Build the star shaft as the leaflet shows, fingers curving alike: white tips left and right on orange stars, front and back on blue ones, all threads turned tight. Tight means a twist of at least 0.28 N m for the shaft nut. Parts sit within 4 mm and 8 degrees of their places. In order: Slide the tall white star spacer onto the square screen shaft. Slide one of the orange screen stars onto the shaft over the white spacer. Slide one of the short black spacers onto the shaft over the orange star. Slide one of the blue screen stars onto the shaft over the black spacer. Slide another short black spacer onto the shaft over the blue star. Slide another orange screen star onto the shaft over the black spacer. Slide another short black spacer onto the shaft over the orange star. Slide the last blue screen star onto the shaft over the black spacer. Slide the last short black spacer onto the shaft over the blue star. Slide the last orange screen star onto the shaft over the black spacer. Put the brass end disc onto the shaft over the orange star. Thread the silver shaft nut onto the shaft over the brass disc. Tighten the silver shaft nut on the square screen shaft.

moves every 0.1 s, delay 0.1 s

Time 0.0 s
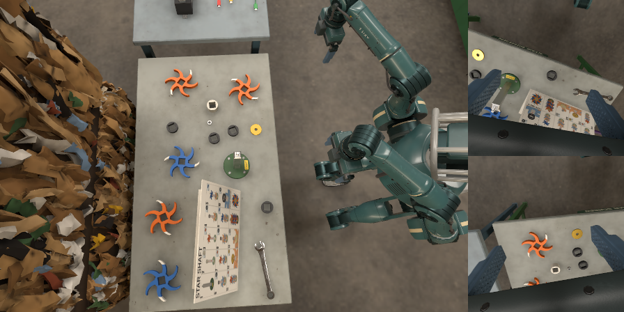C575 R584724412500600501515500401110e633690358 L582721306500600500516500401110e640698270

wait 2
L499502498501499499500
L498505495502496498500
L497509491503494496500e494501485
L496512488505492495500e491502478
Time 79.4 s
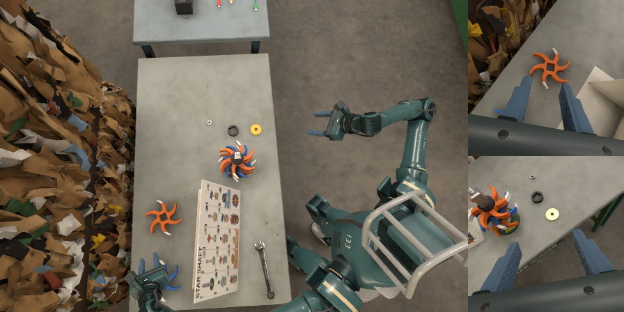C575 R578757351436571529540499592066e678749360 L430762231475575562593500537036e508752176

L492528456497499499500
L498532459498499499500
L501535463498499499500
L502539466497499499500
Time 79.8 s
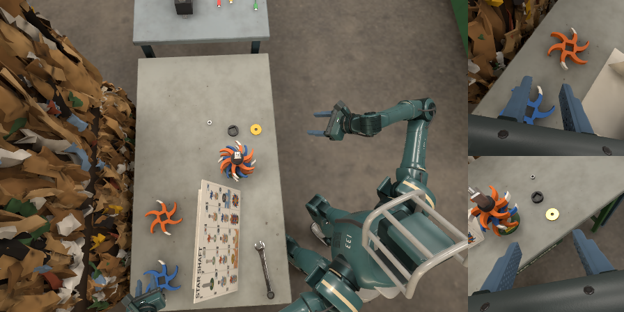C575 R578757351436571529540499592066e678749360 L427773216475577559592500538036e510755171

L502542470497499499500
L502544474498499499500
L501546477498499499500
L500547479498499499500
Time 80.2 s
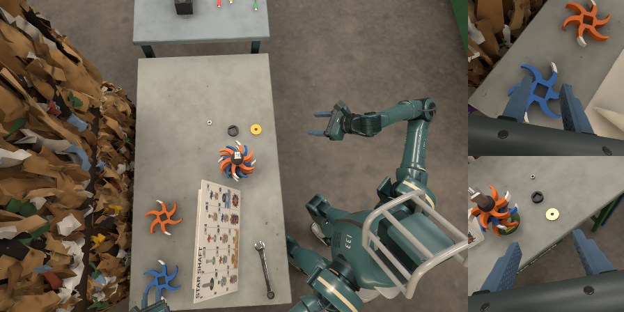C575 R578757351436571529540499592066e678749360 L428792203476579556592500540036e514760163

L499547482498499499500
L497545485498499499500
L496540489
L497532492499500500500
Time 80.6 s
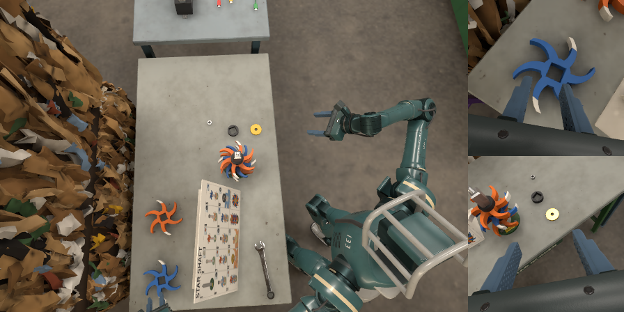C575 R578757351436571529540499592066e678749360 L426812196476581554591500541036e515764162

L498523494499500500500
L499511497
hold
L500500500
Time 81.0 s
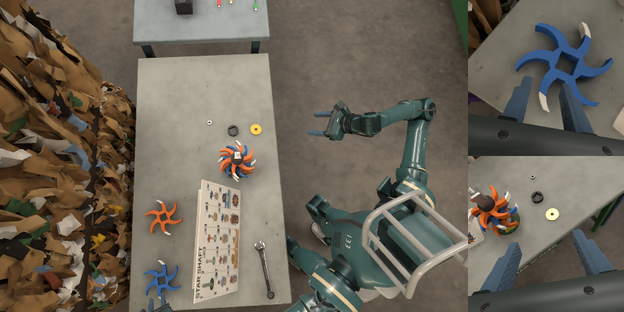C575 R578757351436571529540499592066e678749360 L425820194476581553591500541036e513768164

hold
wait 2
L501508501
L502516503499500499500e501500501
L502521502
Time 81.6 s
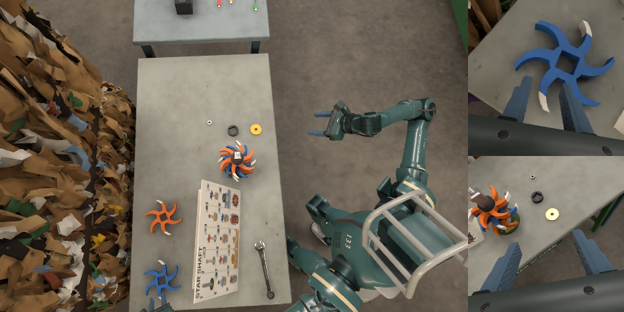C575 R578757351436571529540499592066e678749360 L426822195476581553591500541036e513768164

L501521500
L500518500
L500511501
L500504500
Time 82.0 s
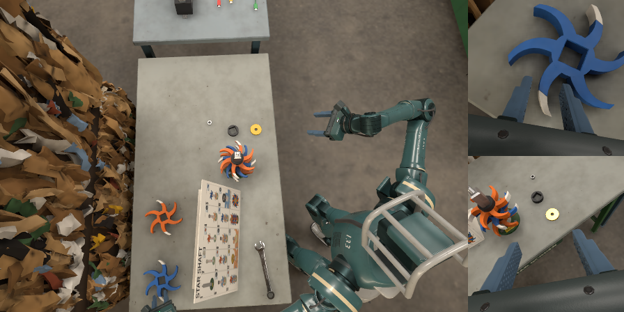C575 R578757351436571529540499592066e678750360 L426831195477582553591500541036e512770167

hold
hold
L500501500500500500464
hold
L500500500
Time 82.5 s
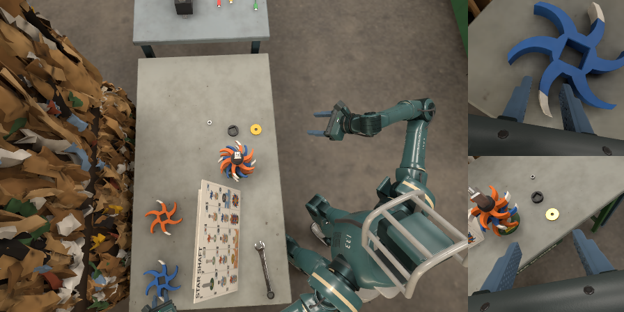C575 R578757351436571529540499592066e678750360 L426831195477582553591500541028e512771167

hold
hold
hold
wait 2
L500488501
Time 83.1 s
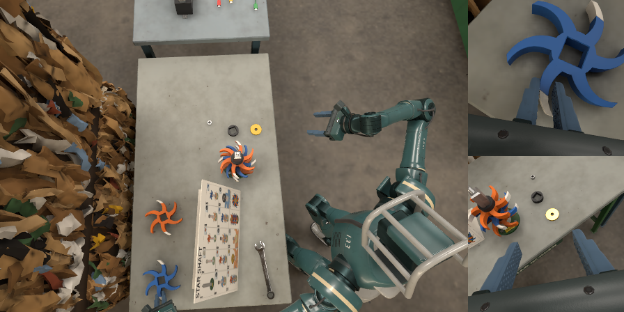C575 R578757351436571529540499592066e678750360 L426831195477582552591500541017e512770167

L500474503
L500460507
L500452511
L499449513
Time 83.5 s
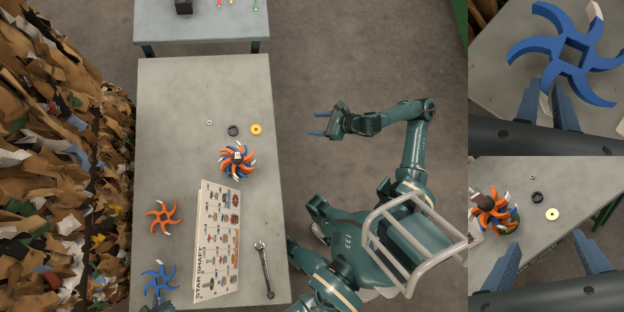C575 R578757351436571529540499592066e678750360 L426821197477582552591500541017e514767164

L499448514
L498449515501499500500
L498450516
L499450518501498500500
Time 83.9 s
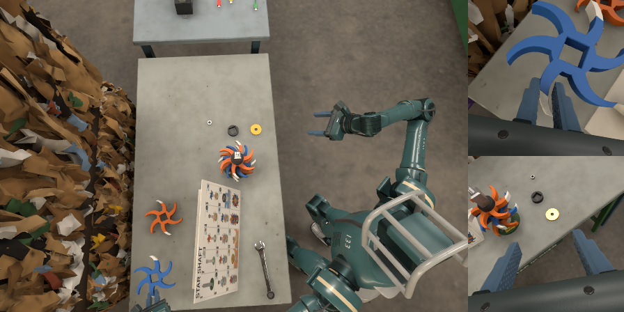C575 R578757351436571529540499592066e678750360 L426797203476582552591500542017e513760165

L499451519
L500452522501497501500
L501453524500497500500
L504455526500497500500
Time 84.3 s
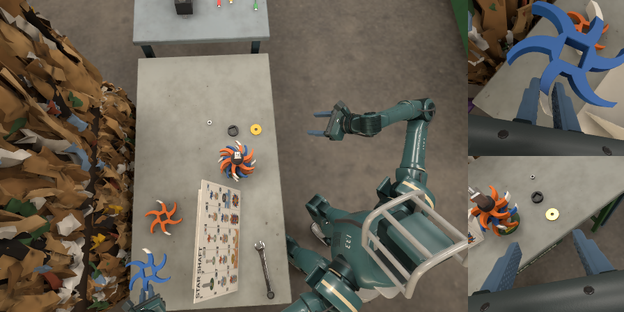C575 R578757351436571529540499592066e678750360 L426775211474582551589500545017e510754171

L507457530
L513463533501499500500
L519468536
L527477536
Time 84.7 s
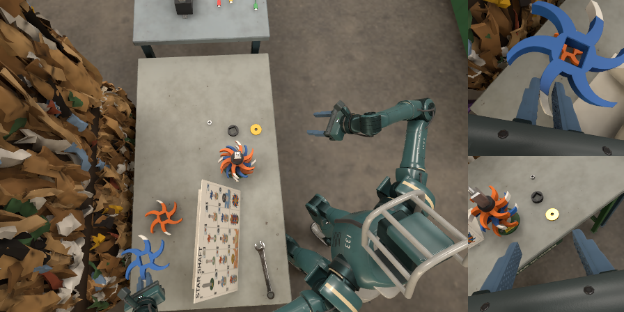C575 R578757351436571529540499592066e678750360 L431758224473582551588500547017e509748176

L533485535500502501500e504500490
L538493533501503500500e505502486
L542498531501505500500
L545502528501506500500
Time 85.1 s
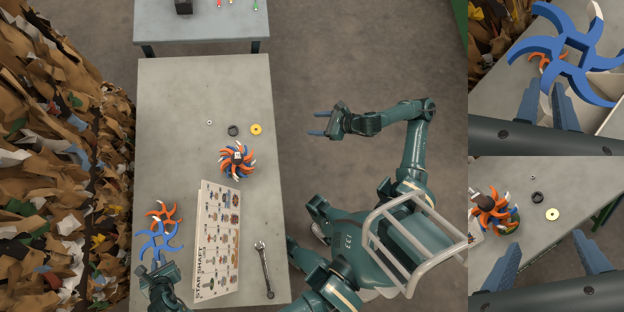C575 R578757351435571529540499592066e678749360 L446752239473582551589501545017e510749171

L547504525501507499500
L548505523501508499500
L548505521500508499500
L546503518500507499500
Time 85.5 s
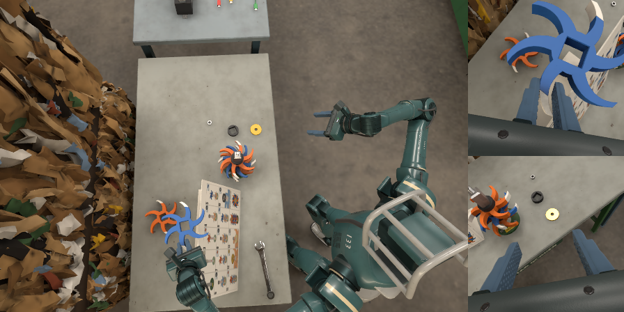C575 R578757351436571529540499592066e678749360 L464754248478582553593501537017e512751167

L542501515501506500500
L533500510501505500500
L523500506500504499500
L512499503
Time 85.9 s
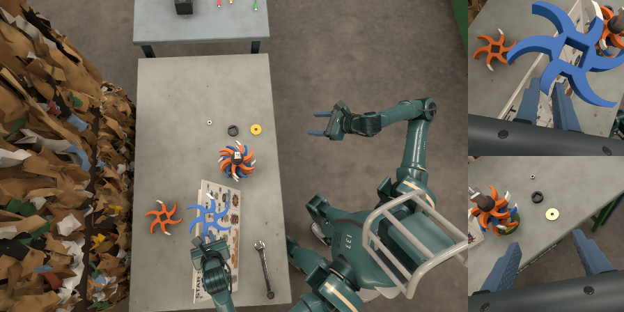C575 R578757351436571529540499592066e678749360 L483755254483582555596501528017e513752165

hold
hold
hold
B501499501
B502497504
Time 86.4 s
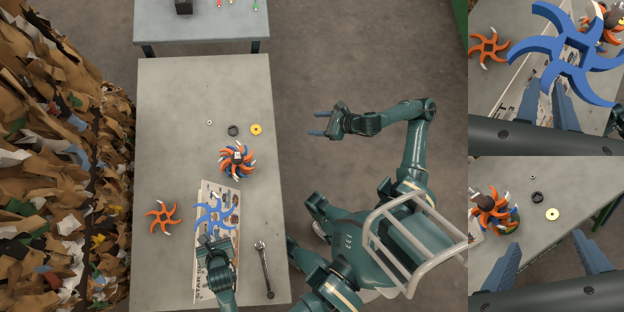C575 R578757351436571529540499592066e678749360 L485755255484582555596501527017e513752165

B503493508
B505489513
B507486518
L500500501 B509483522
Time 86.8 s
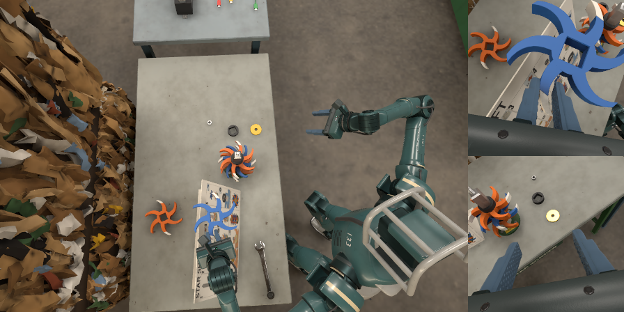C575 R577757353435571528538499592066e676749364 L485755254483582555596501529017e516752165

B511480526
B512477529
B514474533
B515471536
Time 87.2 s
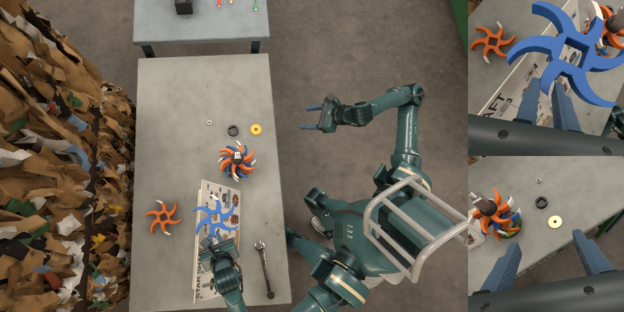C575 R570757358433571522531499595066e669749376 L487755252479582553593501537017e524752166

B516469539
B517468541
B519466543
B520464546
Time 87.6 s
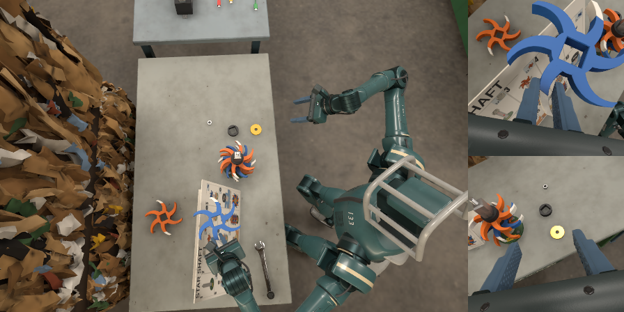C575 R559757365431571513518499598066e652749399 L490755250472582550587501549017e540752170

B520463547
B520463548
B521462549
B521462549
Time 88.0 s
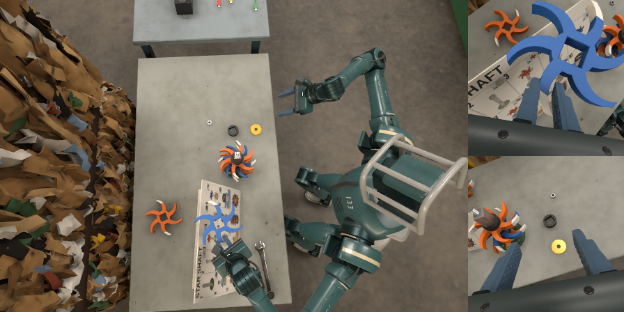C575 R545757372429571503504499600066e632749418 L494755247465582545580501561017e555752175

B521462548
B521463547
B520464546
B519465545
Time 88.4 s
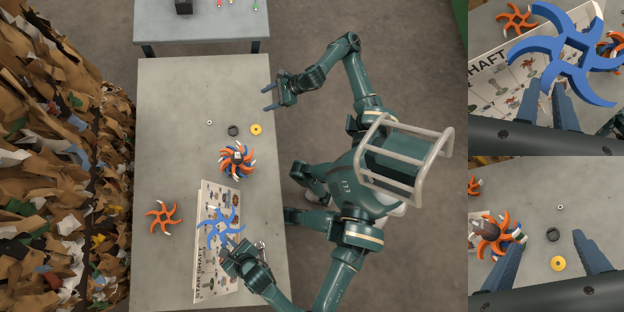C575 R532757376430571494491499600066e616749431 L497755246459582541571501570017e565752181

B518466543
B517468541
B516470538
B515472536
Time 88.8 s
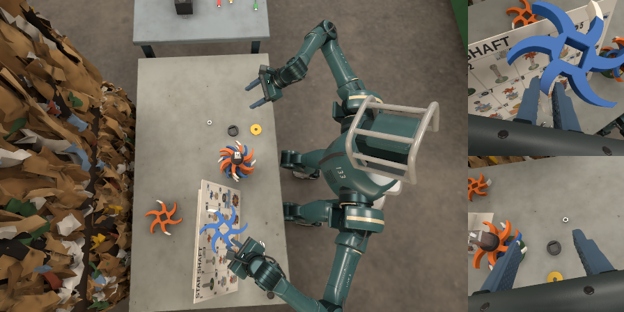C575 R519757378431571485478499598066e594749444 L501755245454582535561501579017e577752190

B514475532
B512478528
B510481524
B508484520
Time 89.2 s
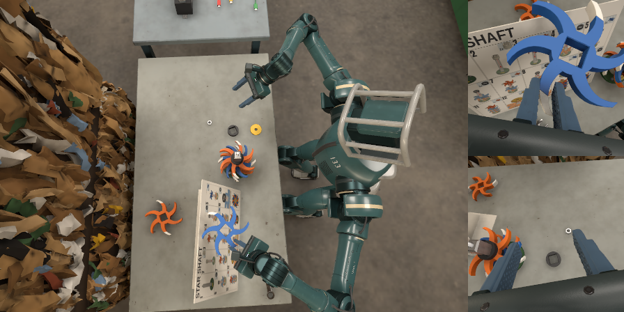C575 R507757379433571478468499595066e574749453 L504755244451582530552501585017e586752198

B506487516
B504491512
B503494508
hold
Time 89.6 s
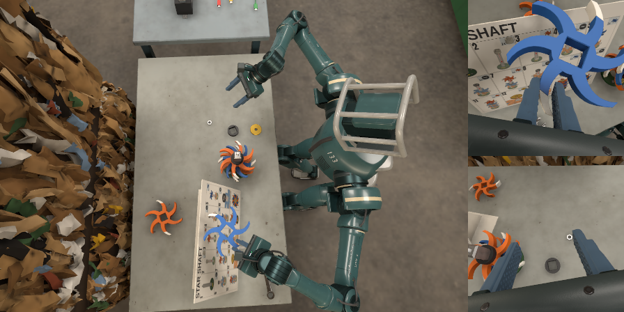C575 R503757379434571475464499593066e568749455 L505755244450582528549501587017e589752201

hold
hold
hold
hold
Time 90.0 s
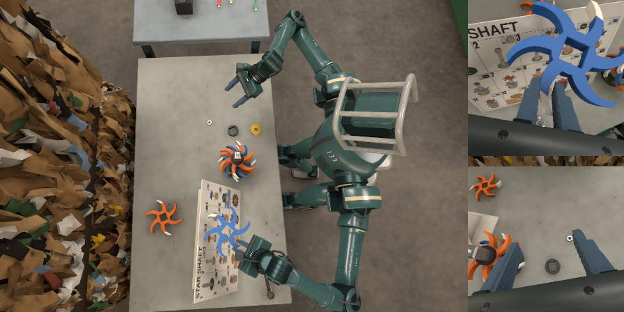C575 R502757379434571475463499593066e567749455 L506755244450582527548501588017e589752201

R501512499500497499506 L501492505
R501526497501493499500 L503486512500499500500
R501539496501489498500 L506492527500496500500
R501548495502486497500 L509502539500492500500
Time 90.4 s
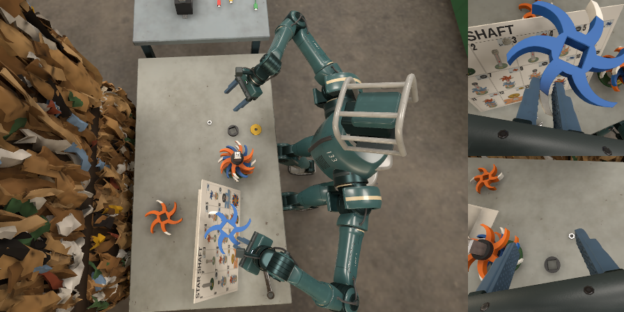C575 R503767377438572469454499589072e569753457 L507752250449582526546501589017e586750202

R502551495502484497500 L511509544501490500500
R503552494502483497500 L512512544501489500500
R503550494503482496500 L512514543501489500500
R502550495503482496500e502511502 L511514543500488500500
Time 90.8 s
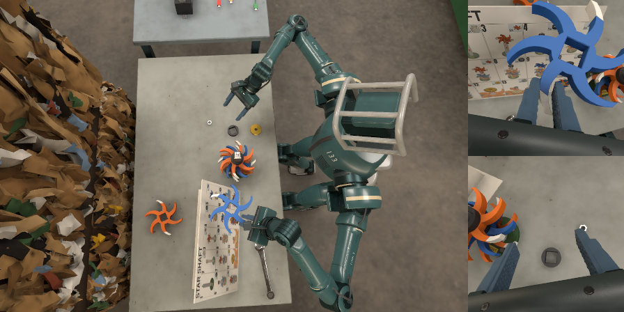C575 R504790375452577458433499575072e572761459 L512757269445582517531501595017e580748205

R502551495503482497500 L511515543500487500500e472486515
R502550495503483498500 L511514543501487500500e468483521
R503547495503485498500 L511513543501487500500e464482526
R502543496503488498500 L510514543501487500500e461483533
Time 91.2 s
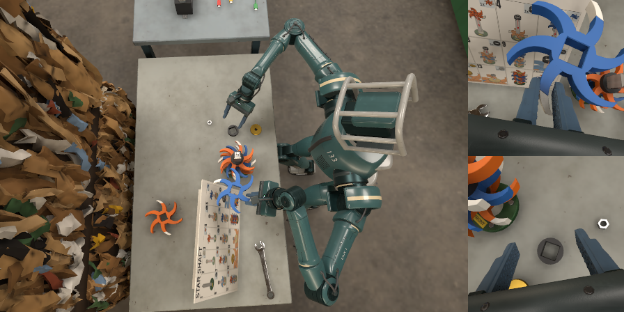C575 R505812372467581451417499555072e570766458 L518763287443582506511501599017e566742214

R501533497502491499500 L510513544501487500500e461482539
R501523497501494500500 L510513544501488500500e462483545
R501511498 L510511544501488500500e468477551
L510510544501489500500e476472553
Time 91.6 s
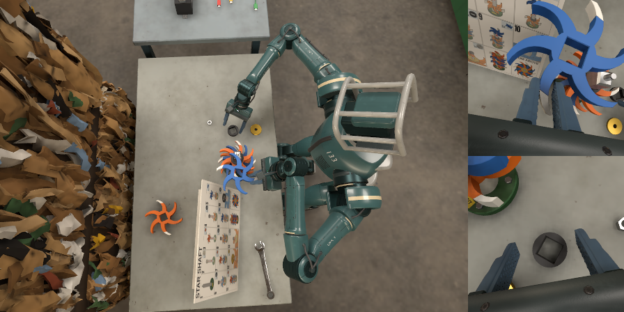C575 R505822371472582450412499547072e568769456 L522769306443582495492500600017e550733234

L509508541501490500500e483473551
L508507537501491500500e490474547
R500500500 L506505529501494501500e494483538
L504503520500496501500e496491527
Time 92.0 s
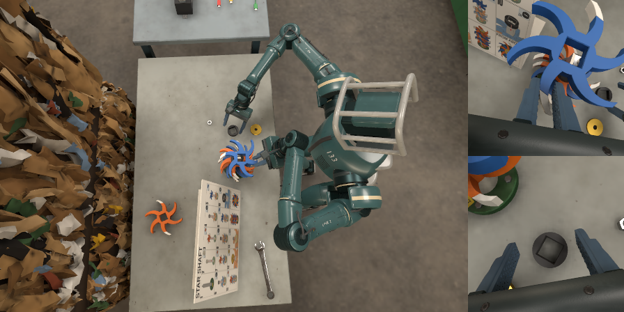C575 R505822371472582450412499547072e568769456 L526772322444582488479500598017e545723254

L502501510
hold
hold
hold
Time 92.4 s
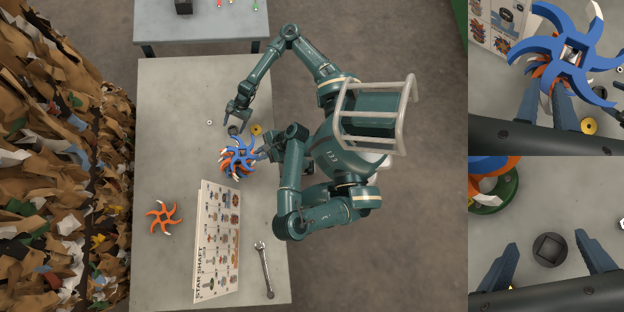C575 R505822371472582450412499547072e568769456 L527773325444582487477500597017e545722258

hold
hold
R499500501
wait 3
L495501502
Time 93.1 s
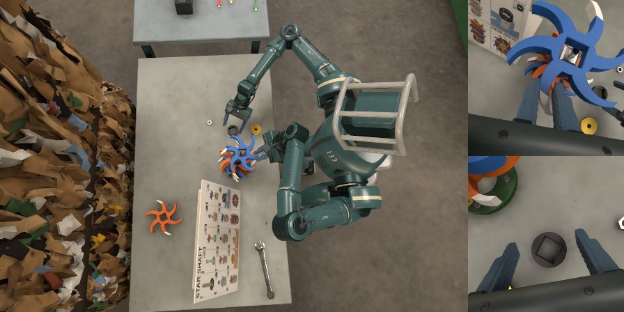C575 R505822371472582450412499547072e568769456 L527773325444582487477500597017e545722258

L490503503500499500500
L489507504
L491509503
L495512502
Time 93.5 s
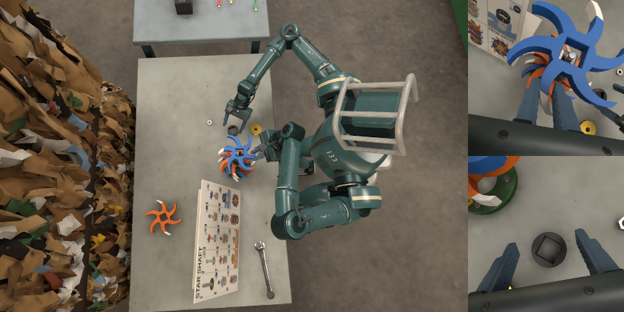C575 R505822371472582450412499547072e568769456 L524774326445582487476500597017e544723259

L498513501
L500513500
R500501500 L501513500
R501507499500499499500 L500517500
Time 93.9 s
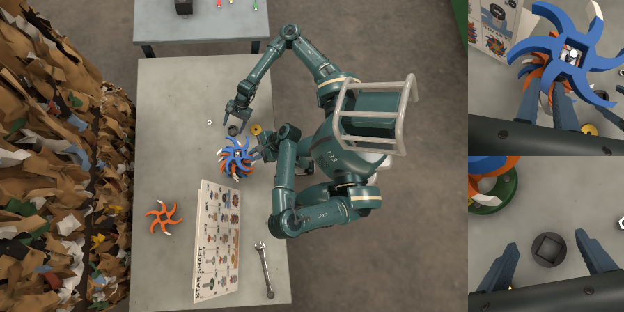C575 R505822371472582450412499547072e568769456 L522780326444582487477500597017e542727260

R501515498 L500520500
R501519498 L500522500
R500519500 L500520500500500500500
R500514500 L500516500
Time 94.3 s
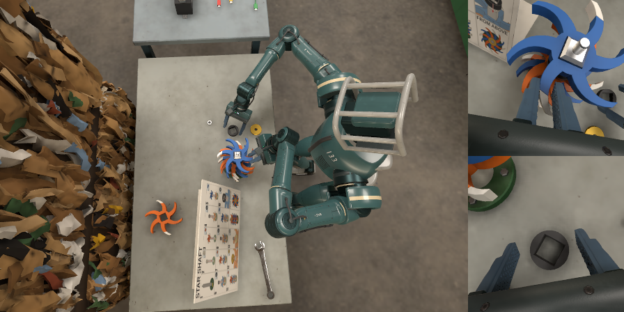C575 R505828371474582450411500546072e567772456 L522789326445582487477500597017e539731261

R500509500 L500510500
R500504500 L500505500
hold
hold
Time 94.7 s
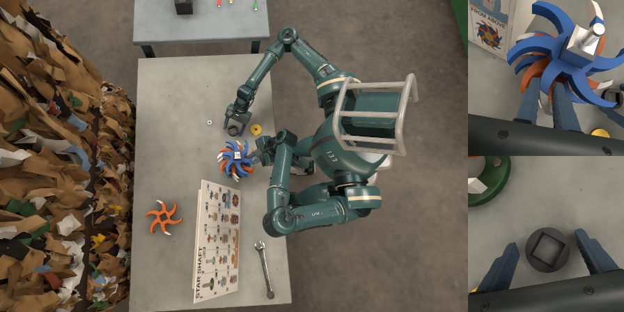C575 R505832371473582450411500546072e567773455 L522793326445582487477500597017e539733261

R500500500500500500460 L500500500500500500514
R500500500500500500460
R500500500500500500460
R500500500500500500460
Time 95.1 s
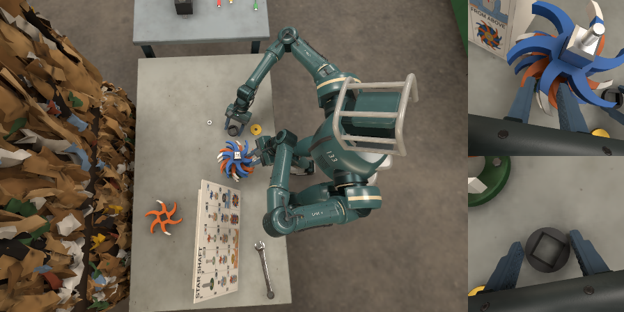C575 R505832371473582450411500546056e567773455 L522793326445582487477500597031e539733261

R500500500500500500460
R500500500500500500490
R500500500500500500490
R500500500500500500490
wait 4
R500488500 L507490502
R500475500500501500500 L512479501
